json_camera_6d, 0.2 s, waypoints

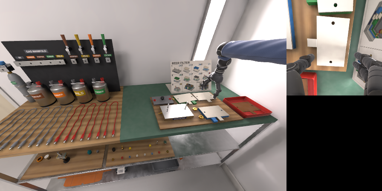R 585 -37 849, 0 80 60, -14 -60 79, 120, tips 0 -72 176, 15 71 178, -15 70 178. Base. Camera 539, -1 -81 -59
{"arm": {"position": [0.585, -0.037, 0.849], "rotation": [-0.990, 0.083, -0.115, -0.142, -0.597, 0.789], "gripper": 0.120, "thumb": [0.000, -0.072, 0.176], "index": [0.015, 0.071, 0.178], "middle": [-0.015, 0.070, 0.178]}, "base": [0.000, 0.000, 0.000]}

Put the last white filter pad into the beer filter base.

{"arm": {"position": [0.578, -0.033, 0.843], "rotation": [-0.991, 0.077, -0.109, -0.133, -0.597, 0.791], "gripper": 0.120, "thumb": [0.000, -0.072, 0.176], "index": [0.015, 0.071, 0.178], "middle": [-0.015, 0.070, 0.178]}, "base": [0.000, 0.000, 0.000]}
